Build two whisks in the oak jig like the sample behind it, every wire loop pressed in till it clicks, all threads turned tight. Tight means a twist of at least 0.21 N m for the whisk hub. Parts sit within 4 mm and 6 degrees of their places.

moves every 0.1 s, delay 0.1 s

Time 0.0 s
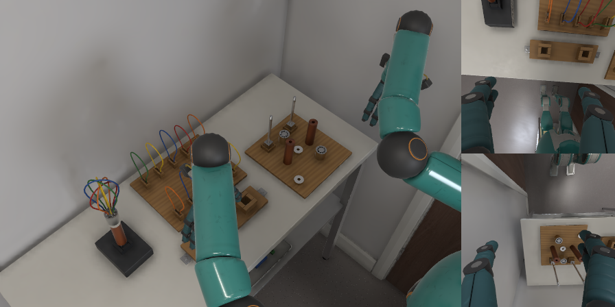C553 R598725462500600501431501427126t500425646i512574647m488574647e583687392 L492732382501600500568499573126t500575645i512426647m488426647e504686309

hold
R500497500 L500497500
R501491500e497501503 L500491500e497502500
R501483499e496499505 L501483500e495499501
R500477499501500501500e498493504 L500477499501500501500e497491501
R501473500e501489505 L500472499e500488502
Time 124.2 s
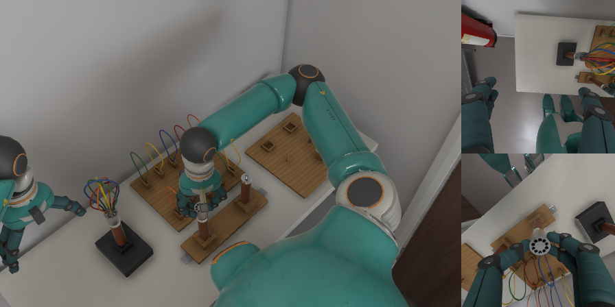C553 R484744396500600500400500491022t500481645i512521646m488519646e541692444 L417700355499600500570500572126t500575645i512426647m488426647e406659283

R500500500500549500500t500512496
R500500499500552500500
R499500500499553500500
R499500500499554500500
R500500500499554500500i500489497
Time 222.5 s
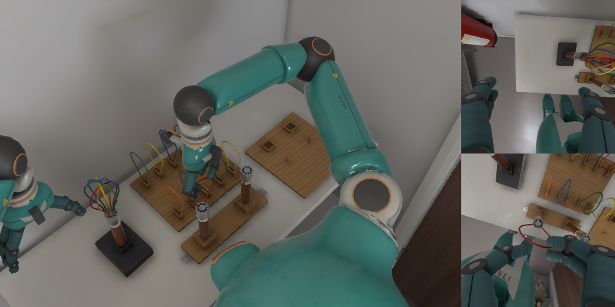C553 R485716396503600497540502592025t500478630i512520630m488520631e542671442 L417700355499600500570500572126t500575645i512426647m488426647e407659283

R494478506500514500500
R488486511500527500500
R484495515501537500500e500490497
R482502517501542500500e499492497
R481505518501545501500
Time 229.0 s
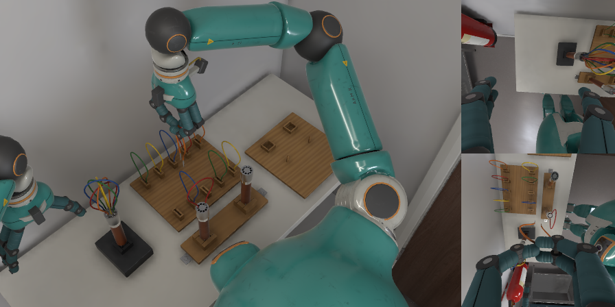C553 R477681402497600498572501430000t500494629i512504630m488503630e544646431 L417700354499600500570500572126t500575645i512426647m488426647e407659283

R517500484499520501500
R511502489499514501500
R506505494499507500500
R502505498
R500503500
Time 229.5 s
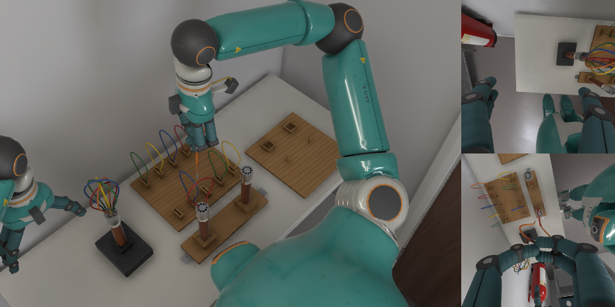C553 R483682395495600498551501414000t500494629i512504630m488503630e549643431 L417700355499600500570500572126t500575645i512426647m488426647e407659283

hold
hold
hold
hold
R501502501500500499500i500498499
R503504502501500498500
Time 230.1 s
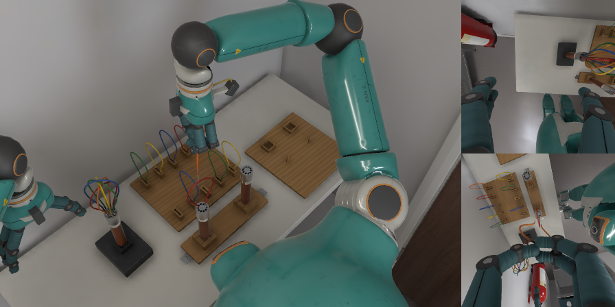C553 R484682396496600498551500414000t500494629i512504630m488503630e549644431 L417700355499600500570500572126t500575645i512426647m488426647e407659283

R502508501
R501512500
R500517500500503500500
R500521501500507500500
R500528500499511500500
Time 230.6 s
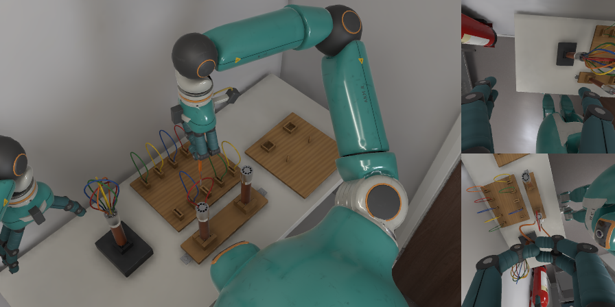C553 R484690396497600499547501412000t500494629i512504630m488503630e549646433 L417700355499600500570500572126t500575645i512426647m488426647e407659283

R500534500499514500500
R500534500500515500500
R499530501500513500500
R499525500500509500500
R500519500500505500500
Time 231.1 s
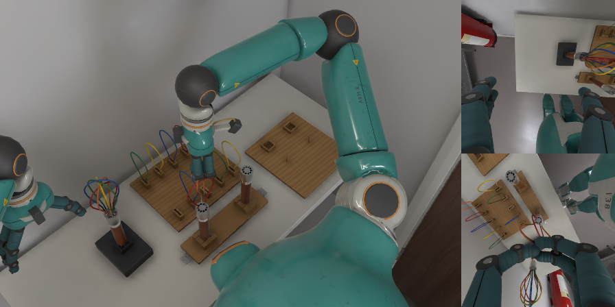C553 R484706396497600500525500403000t500494629i512504630m488503630e549651436 L417700355499600500570500572126t500575645i512426647m488426647e407659283

R500514500
R500509500500501501500
R500505500
R500502500500500500500
R500500500
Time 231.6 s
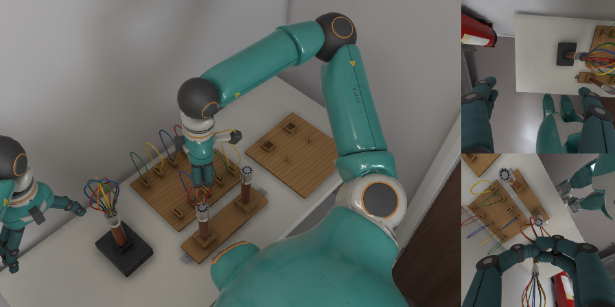C553 R484711396497600500523501403000t500494629i512504630m488503630e549653436 L417700355499600500570500572126t500575645i512426647m488426647e407659283

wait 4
R499501499
R498502499501501499500
R498504499e496496497
R499505500e499498499
R500505500
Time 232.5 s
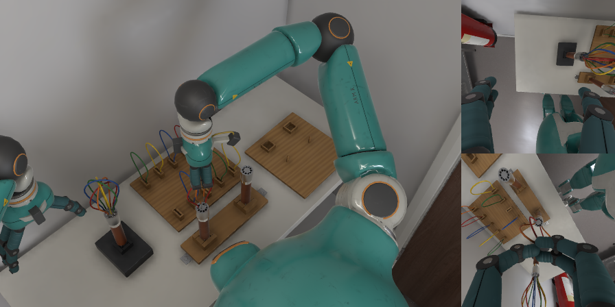C553 R483712396498600501522501402000t500494629i512504630m488503630e548652436 L417700355499600500570500572126t500575645i512426647m488426647e407659283

R500505500
R500504500
R500504500
hold
R500501500
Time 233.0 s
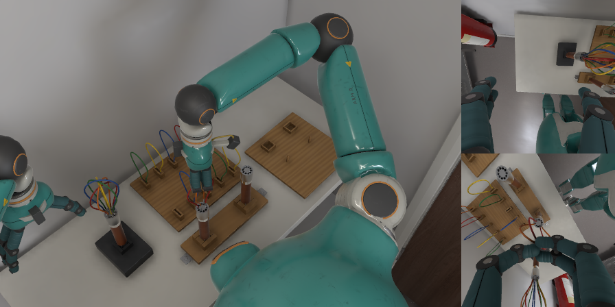C553 R483715396498600501522501402000t500494629i512504630m488503630e547653436 L417700355499600500570500572126t500575645i512426647m488426647e406659283

hold
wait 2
R500503500t500506497i500495498m500496498
R500507500t500510493i500491495m500492495
R500509500t500514490i500488492m500489493
R501510500i500487492
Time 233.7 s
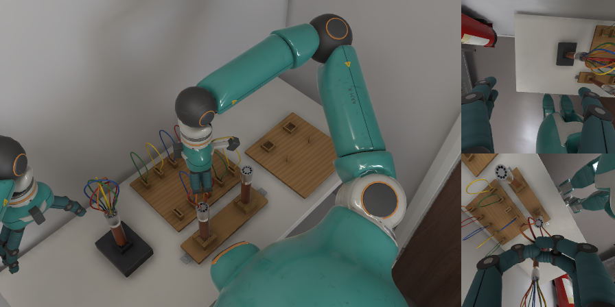C553 R483716396497600501522502402000t500495628i512504630m488501629e547653436 L417700354499600500570500572126t500575645i512426647m488426647e406659283

R501512500t500512492i500488494m500492495
R501513501t500509494i500490496m500495497
R501513501t500509496m500496498
hold
Rt500510496m500495497
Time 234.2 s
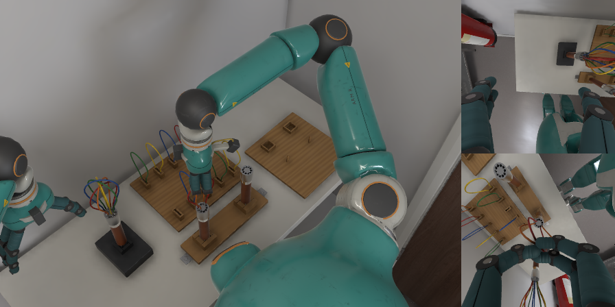C553 R483717396497600501522502402000t500495626i512505628m488500628e547654437 L417700354500600500570500572126t500575645i512426647m488426647e406659283

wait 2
R501506501t500508496i500491497m500497497
R501501501t500499500i500501501m500506501
R501501500t500488502i500511502m500515502
R501501500t500484504i500513502
Rt500484503i500515502m500515502
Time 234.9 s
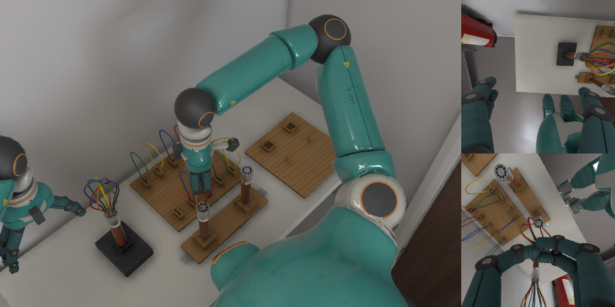C553 R483717396498600501522501402003t500489628i512510629m488508629e547654437 L416700355499600500570500572126t500575645i512426647m488426647e406660283

R500498500t500493501i500508501
R500488500
R501478503500498500500
R505479514500492500500
R510487528500484500500
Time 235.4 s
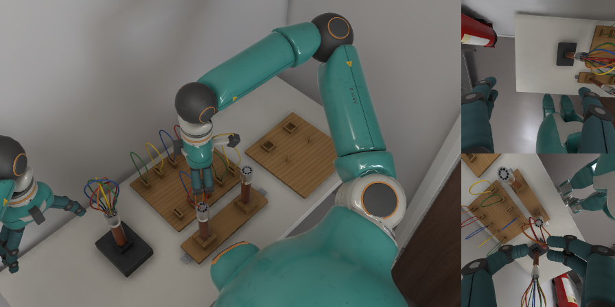C553 R484710397498600501525501403025t500478629i512520630m488520631e550652436 L417699354499600500570500572126t500575645i512426647m488426647e406659283

R514499540500478499500
R516508547500475499500
R516518546500475499500e529516508
R515525542501476499500
R514532538501478500500
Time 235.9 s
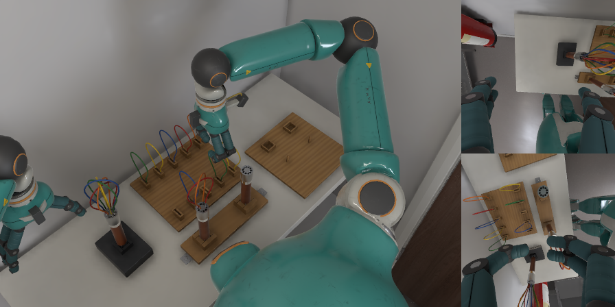C553 R492713419499600499562500421025t500478629i512520630m488520631e565660441 L417699355499600500570500572126t500575645i512426647m488426647e407659282

R513537535501480500500
R512538534501481499500
R511538534501481499500
R511535532501482500500
R510531528501484500500
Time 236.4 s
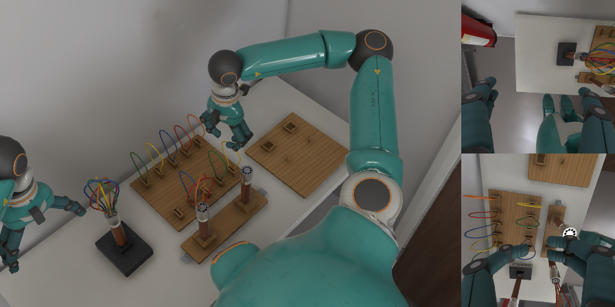C553 R499733438500600499586500449025t500478629i512520630m488520631e574671444 L417700355499600500570500572126t500575645i512426647m488426647e407659282

R508525523501487500500
R506520517500490500500
R504513512500493500500
R503508507501496500500
R501504503501498500500
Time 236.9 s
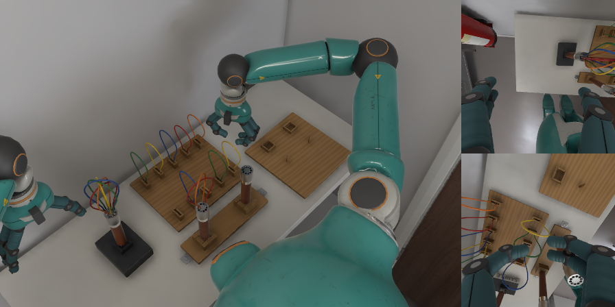C553 R502744448500600499594500467025t500478629i512520630m488520631e576675444 L417700355499600500570500572126t500575645i512426647m488426647e407659282

hold
hold
R500500500
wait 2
R497506498
R495513497
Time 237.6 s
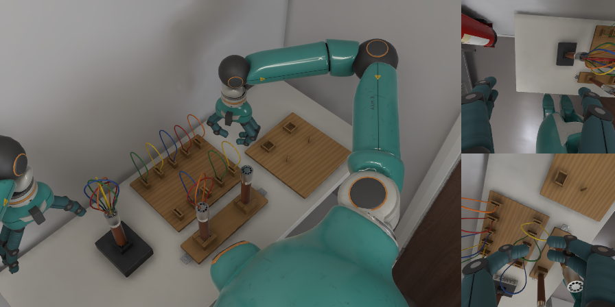C553 R502745448500600500595500468025t500478629i512520630m488520631e576675445 L417700355499600500570500572126t500575645i512426647m488426647e407659283

R496515497
R499513499e497502501
R500511500e498500500
R500508500
hold
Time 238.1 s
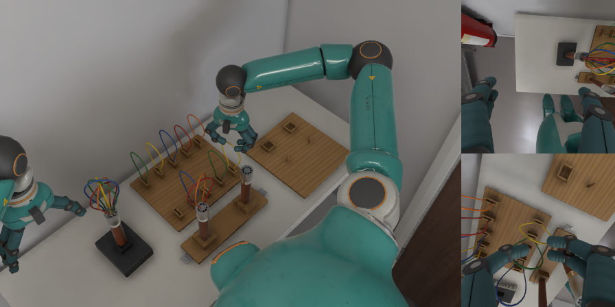C553 R501752447500600500595500468025t500478629i512520630m488520631e574677445 L417699354499600500570500572126t500575645i512426647m488426647e407659282

R500503499
hold
R500500500
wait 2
Rt500506500i500495500m500495500
hold
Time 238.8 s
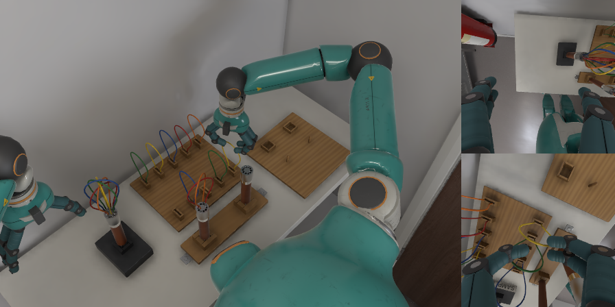C553 R501753447500600500595500468024t500479629i512520630m488520631e574677445 L417700355499600500570500572126t500575645i512426647m488426647e407659282

Ri500495500m500495500
Rt500503500i500495500m500495500
Rt500502500i500495500m500495500
Rt500503500i500495500m500495500
Rt500504500i500495500m500495500
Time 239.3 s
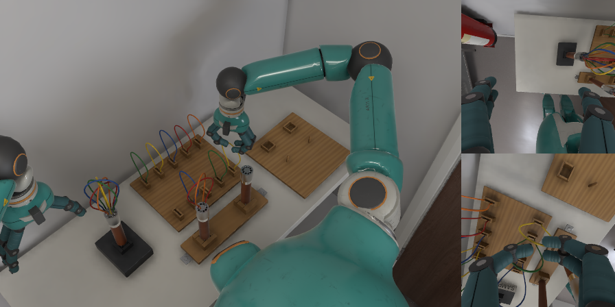C553 R501753447500600500595500468010t500485630i512512631m488512631e574677445 L417700355499600500570500572126t500575645i512426647m488426647e407659282

Rt500504500i500495500m500495500
Rt500504500i500495500m500495500
Rt500504500i500495500m500495500
Rt500504500i500497500m500497500
Rt500502500i500499500m500499500
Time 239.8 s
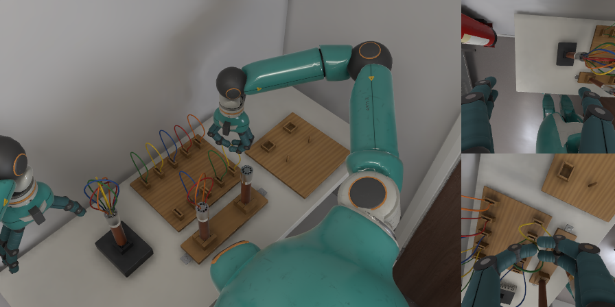C553 R501753447500600500595500468000t500491630i512505631m488505631e574677445 L417700355499600500570500572126t500575645i512426647m488426647e407659282

R500495500t500502498i500498499m500498499
R500487500t500503497i500497498m500497498
R500480500
R500476500
R500469500t500502499
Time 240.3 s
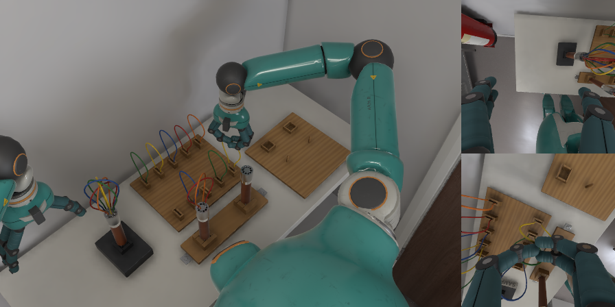C553 R501746447500600500595500468000t500493629i512504630m488503630e575674445 L417700355499600500570500572126t500575645i512426647m488426647e407659282

R500459500
R500452499i500498499m500499500
R500450497t500501500
R498450492
R495452485e492480495
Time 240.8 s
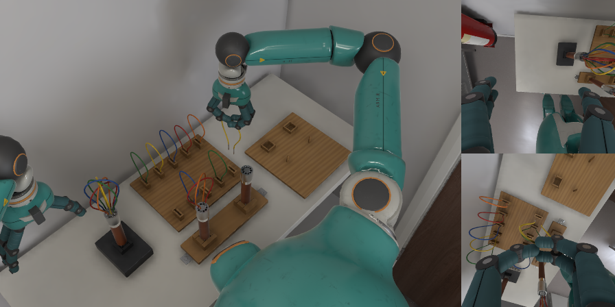C553 R501723446499600500595500468000t500493629i512504630m488503630e575667442 L417700355499600500570500572126t500575645i512426647m488426647e407659282

R493455478500501499500
R491460471499502499500
R489463466499502500500
R489464465
R489464464500501500500
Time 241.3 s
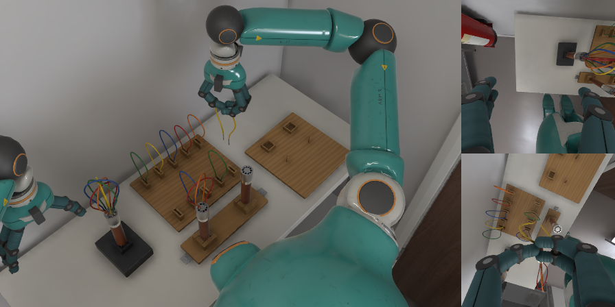C553 R496700432500600499594500466000t500493629i512504630m488503630e568657440 L417700355499600500570500572126t500575645i512426647m488426647e407659283

R489465465499502500500
R488465464499502500500
R488466463499502500500
R487473461e478480487
R487483460500502500500e479481486
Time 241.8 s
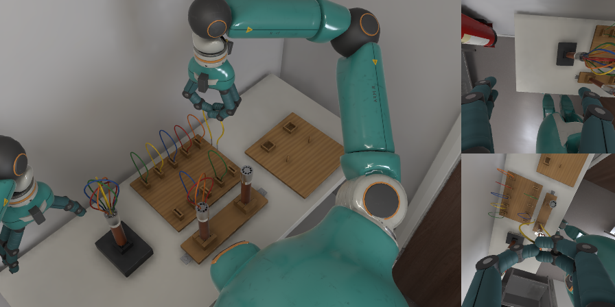C553 R490681412499600499593500463000t500493629i512504630m488503630e556646434 L417700355499600500570500572126t500575645i512426647m488426647e407659283

R488492463
R490497469499501500500
R493502478499501501500
R497505489
R499506496
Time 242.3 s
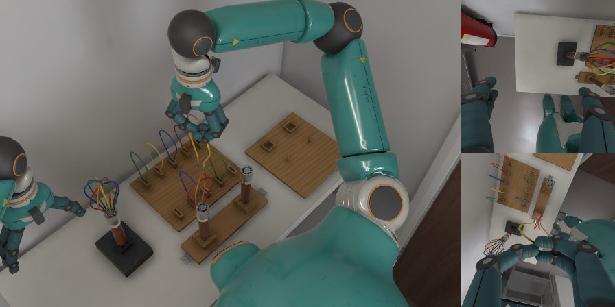C553 R485678396499600499592500460000t500493629i512504630m488503630e548642430 L416700355499600500570500572126t500575645i512426647m488426647e407659283

hold
hold
hold
hold
hold
R499501499498500500500
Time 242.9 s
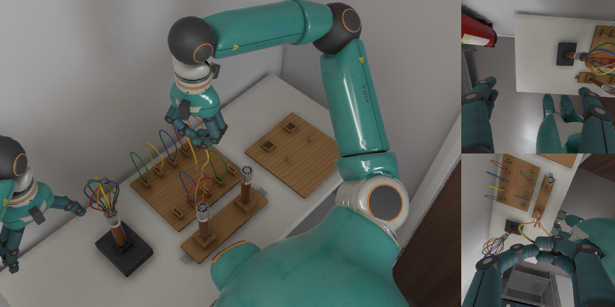C553 R484679395499600499592501461000t500493629i512504630m488503630e548642430 L417700355499600500570500572126t500575645i512426647m488426647e407659282

R499503499497500500500
R499508499
R500513500
R500518500500503500500
R500522500500506500500
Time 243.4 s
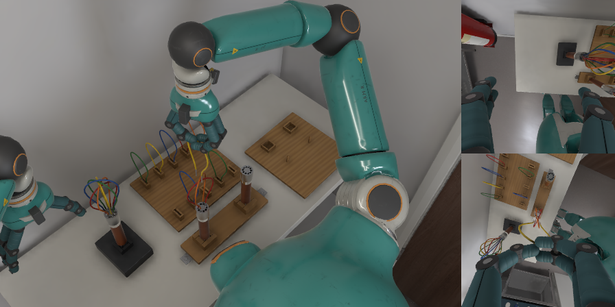C553 R484685395499600496591499459000t500493629i512504630m488503630e548645432 L417700355499600500570500572126t500575645i512426647m488426647e407659282

R499529500500511500500
R499536500500515500500
R499537500499515500500
R499532500499513501500e502508505
R499526501500509501500e501505503
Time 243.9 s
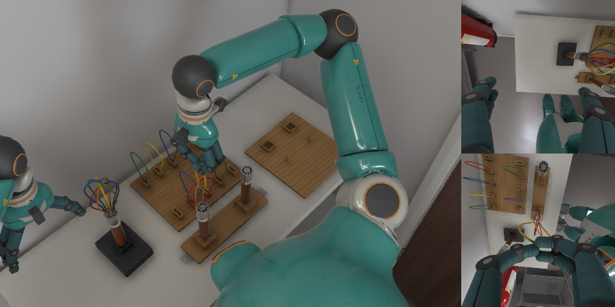C553 R484702395498600496579499439000t500493629i512504630m488503630e549650435 L417700355499600500570500572126t500575645i512426647m488426647e407659282

R500520500500506500500e500505503
R500514500e499503501
R500510500e499503501
hold
R500502500
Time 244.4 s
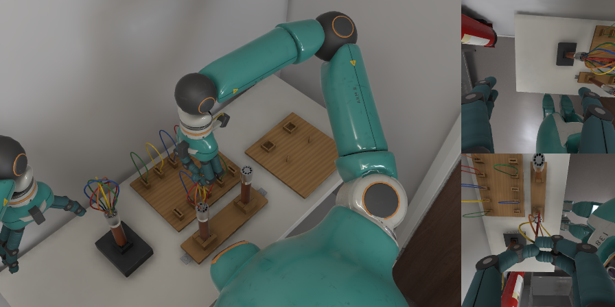C553 R484710395498600496576499434000t500493629i512504630m488503630e549652436 L417700354499600500570500572126t500575645i512426647m488426647e407659282

hold
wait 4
R500501500500499501500
R501502500500499502500
R501504500
R500505500
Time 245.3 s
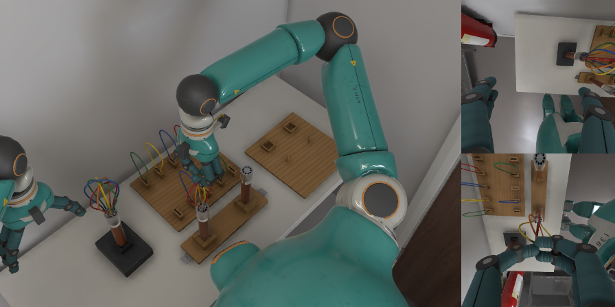C553 R484710395496600496576501435000t500493629i512504630m488503630e550652436 L417700355499600500570500572126t500575645i512426647m488426647e407659282

R500506500
R500505500
R500505500
R500504500
hold
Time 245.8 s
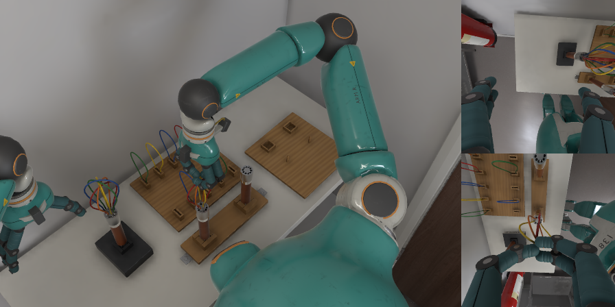C553 R484713395496600496576501435000t500493629i512504630m488503630e549653437 L417700355499600500570500572126t500575645i512426647m488426647e407659283

R500501500
hold
hold
hold
R500503500t500503498i500497499m500498499
R500506500t500505497i500495498m500496498
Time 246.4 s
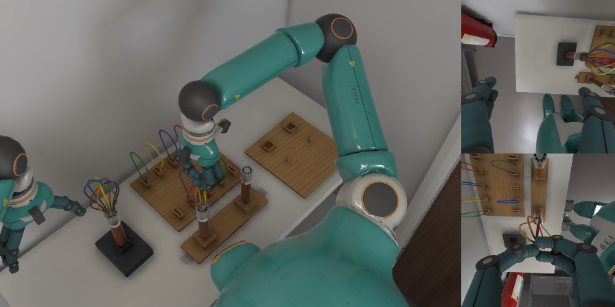C553 R484714395496600496576501435000t500493629i512504630m488503630e549654437 L417700355499600500570500572126t500575645i512426647m488426647e407659282

R500508500t500506496i500494497m500495497
R500510500t500508495i500493496m500494496
R501512500t500507496i500493497m500495497
R501513501t500504499i500495499m500498499
R501513501t500503500i500496500m500499500
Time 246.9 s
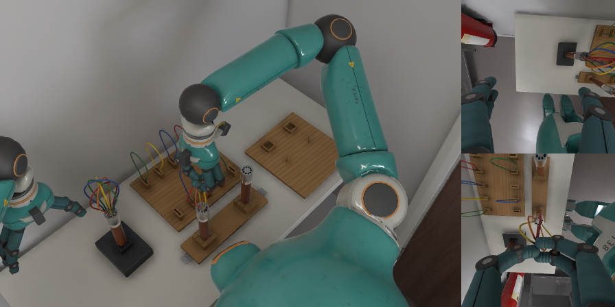C553 R483715394495600497576502435000t500494626i512504628m488501629e549654437 L417700354499600500570500572126t500575645i512426647m488426647e407659283

Rt500504500
Ri500495500m500498499
Rt500505500
Ri500494500
Rt500506499
R502511500m500497499
R502506500t500501501i500499501m500503500
R502501501t500492503i500509503m500512502
R501500501t500486505i500513503m500517502
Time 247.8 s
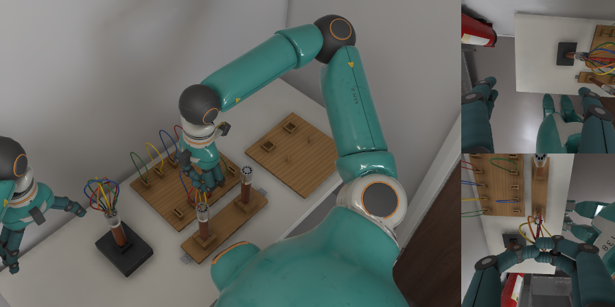C553 R484715395496600496576501435000t500493627i512505628m488504629e549654437 L417700355500600500570500572126t500575645i512426647m488426647e407659283

Rt500485505i500514503m500516502
Rt500491501i500510501
R500498500t500497499
R500488500
R500478503500499500500
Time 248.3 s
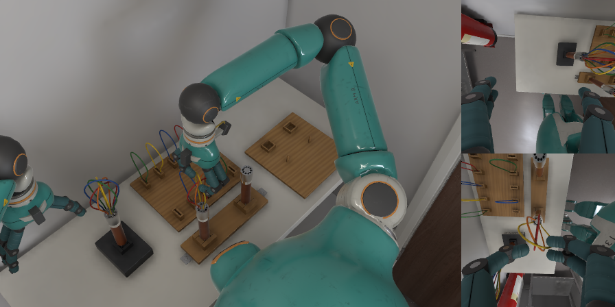C553 R484713395496600496576501435024t500479630i512520631m488520631e549654437 L417699354499600500570500572126t500575645i512426647m488426647e407659282

R503480516500496500500
R507489532501492499500
R510502544501490498500
R510513548501489498500e522513508
R509526544502489499500
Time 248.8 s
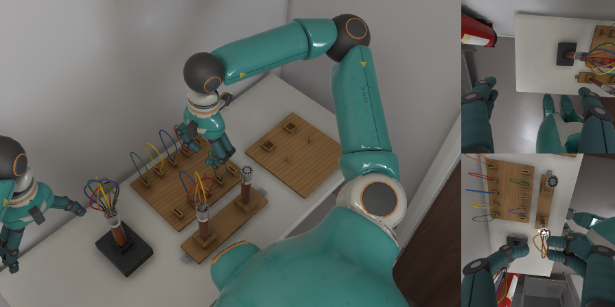C553 R488710412498600497585500447024t500479629i512520631m488520631e559657440 L417700355499600500570500572126t500575645i512426647m488426647e407659282

R507535538502490499500
R507541534502492499500
R506542532501493500500
R506541529501493500500
R506539527501493499500
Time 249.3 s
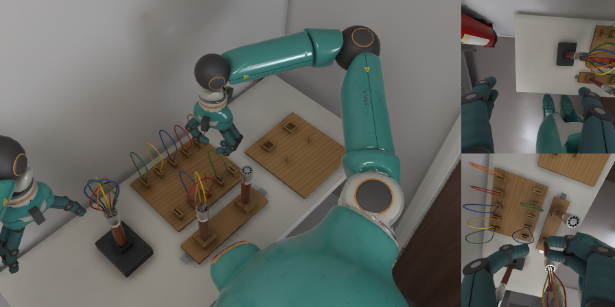C553 R491731430500600498592500461024t500479629i512520631m488520631e565668444 L417700355499600500570500572126t500575645i512426647m488426647e407659282

R505532523501494500500
R504525518501496500500e504507502
R503517512501498500500
R501510506501498500500
R500504503
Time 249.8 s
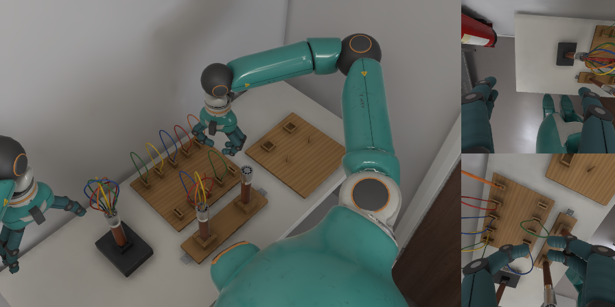C553 R494743439500600499595500468024t500479629i512520631m488520631e567672445 L417700355499600500570500572126t500575645i512426647m488426647e406659283

hold
hold
hold
hold
R497507498
R495514497
